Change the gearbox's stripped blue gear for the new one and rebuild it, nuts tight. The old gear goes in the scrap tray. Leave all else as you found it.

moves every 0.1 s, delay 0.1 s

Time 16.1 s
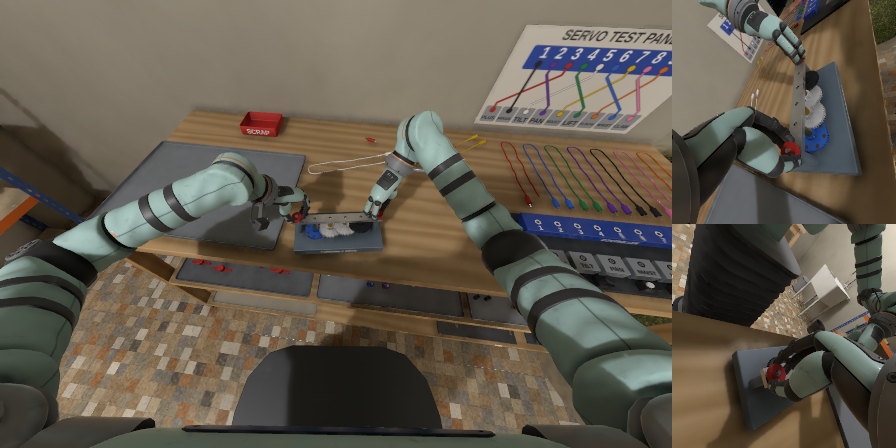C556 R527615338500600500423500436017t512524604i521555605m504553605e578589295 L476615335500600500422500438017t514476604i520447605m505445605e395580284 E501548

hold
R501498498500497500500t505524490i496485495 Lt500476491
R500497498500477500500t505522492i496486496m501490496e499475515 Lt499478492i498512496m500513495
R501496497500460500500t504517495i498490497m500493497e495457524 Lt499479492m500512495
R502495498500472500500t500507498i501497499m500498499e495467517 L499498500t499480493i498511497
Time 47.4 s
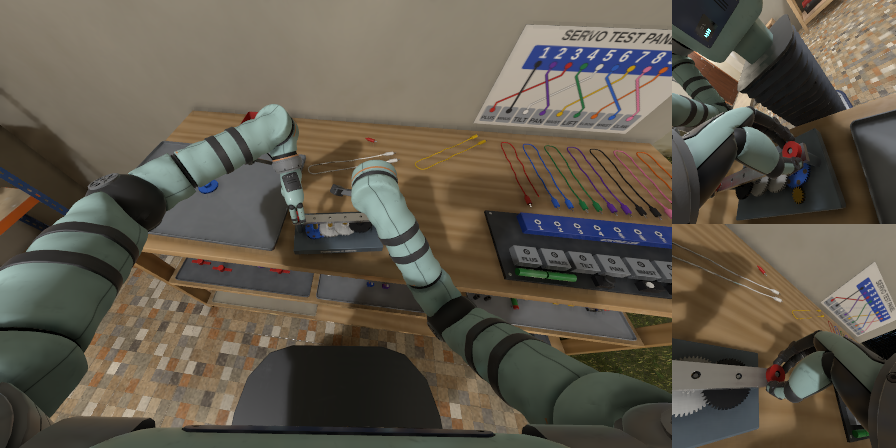C556 R528614338500600500557500582019t512523604i520554605m505554605e556613274 L476614335499600500461500592019t513478605i520446605m505445605e421567305 E501548

Rt502517495 Lt501486496i499507498m500507498
R500498499500495500500 L501498499500495500500
R500498499500475500500m500492497 L501498499500475500500t500487496
R500499499500456501500t502515496i498489497m501493498e580476519 L501499499500456500500i498507498
R500499498499448501500t502513497i499491498m501494498 L500498499501448500500
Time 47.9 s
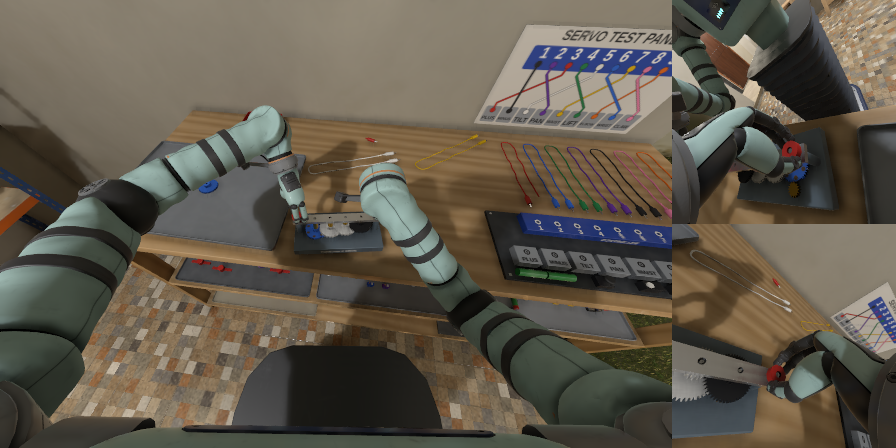C556 R528614338500600500525500597018t512523604i520554605m504554605e574608278 L476614335499600500431499572019t512478604i521447605m505446605e414570301 E501548

R500498498499446501500t502515496i498490497m501493497 L500498499501447499500t502484496i498507498m500507497
R500499498500446501500t501517495i498489496m500491496 L500499499500447499500t502482495i498508498m500508497
R500499498500446501500i498488496e530485496 L500499499500447499500t502481494i498509497m499509496
R501499498499446501500 L500499499501447499500e475500481
R501499498499447501500t502517495 L500499499501447500500
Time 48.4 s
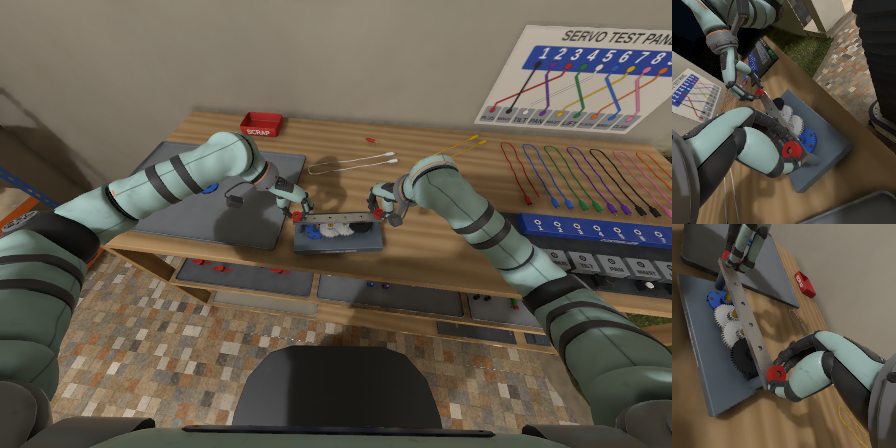C556 R528614338501600499430502571018t511524604i521554605m505555605e597597280 L476614336499600500402499478018t512478604i520447605m505447605e395572289 E501548

R501499499500447501500e498489512 L500499498500447500500
R500499499500446501500 L500498499500447499500e501506498
R500499499500446501500 L500499499501447500500
R500499499499447500500 L500499499501447501500
R500498498499447500500 L500498499500447501500
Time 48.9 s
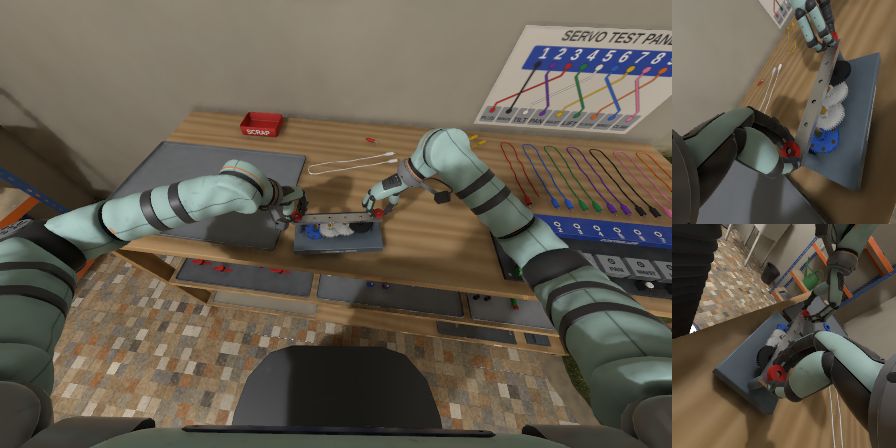C556 R528614338501600500403501477018t512523604i521553605m505554605e591588290 L476614335500600499467499406018t511477604i520446605m504446605e397574289 E501548

R500498498500447500500 L500498499500446501500
R500499499500447500500 L500499498500446501500
R500498499500453500500t502513496i498493498m500494498 L500498498501452502500t502487497i499507498m500507498
R500497499500473500500t500504499i499498499m500498499 L501497499501472502500t501496499i500502499m500502499
R501497498501491499500t499499500i500501500m500501500 L501496499t500501500i500499500m500499500
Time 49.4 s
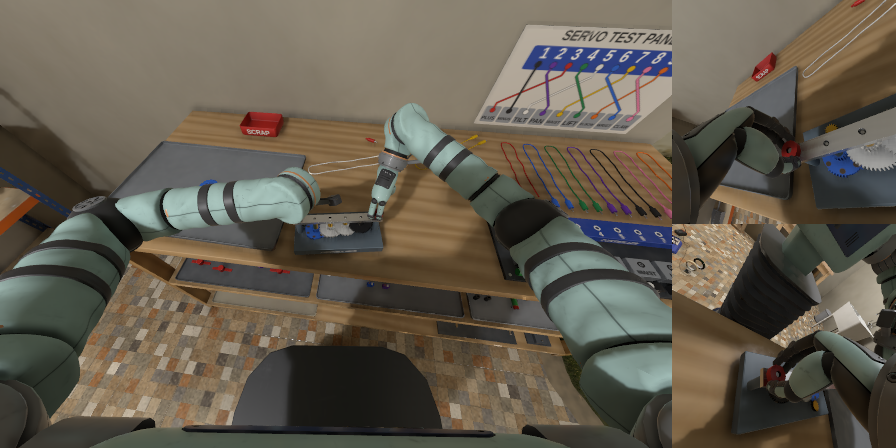C556 R527614338500600500453499412019t513523604i521554606m505554605e578575302 L476614335502600501550500414019t511477604i520446605m504446605e414573300 E501548

R501497498t499498500m500502500 Lt500501500m500499500
R500497499500506500500t499498500i500501500m500502500 L500497498499505501500t500502500i500498500m500498500
R500498498500526500500t499498500i500502500m500502500e511516490 L500498498499525501500t500502500i500498500m500498500
R500499498500544500500t500495500i500508500m500506500 L500499498500544500500t500506500i500494500m500494500
R500498498500552500500i499507500m500505500 L500499499501552500500t501504500i499493500m501494499
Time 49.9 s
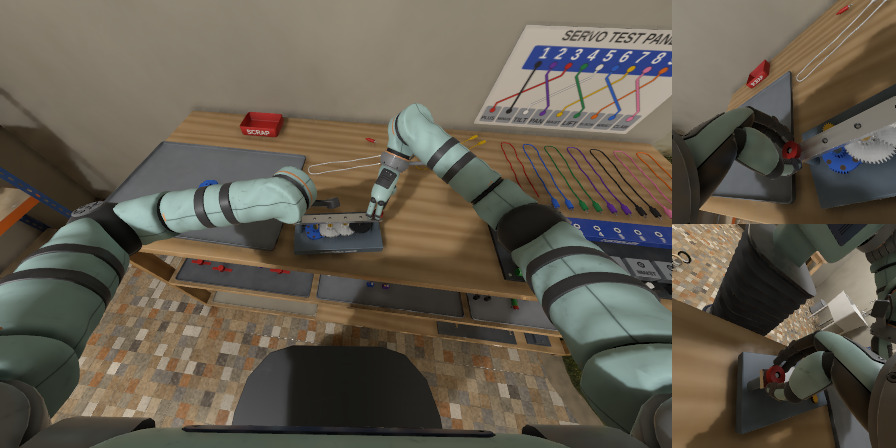C556 R527614338501600500426501433026t511519604i521557606m505558605e583581297 L476614335501600499518499402026t511480604i520442605m504441606e407578295 E501548

R500498499500553500500t501497500i499505500 L500498499501554500500i500495500m501496500
R501499500500553501500t501499500e524524473 L499498499500554500500i500498500m501499500
R501499500501554501500m500501500 L499499500500554499500
R500499499501554501500 L500499500500554499500
R500499499500553501500e511514480 L499498500500553499500
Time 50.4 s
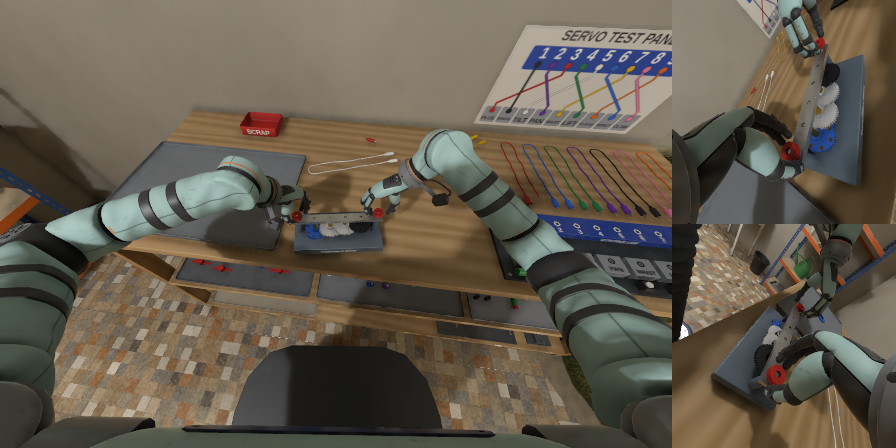C556 R528614338501600499404501529033t512516604i520562606m505562605e597592284 L476614335498600499425498434033t512483604i520437605m505438605e393573287 E501548

R500499499500553501500 L499498500500553499500
R499499498501553500500e496511493 L500498500499554499500
R499498498501553500500 L500498500499554499500
R500498499501553500500e476512505 L500498499499553499500
R500499499501554500500 L501498499499554499500
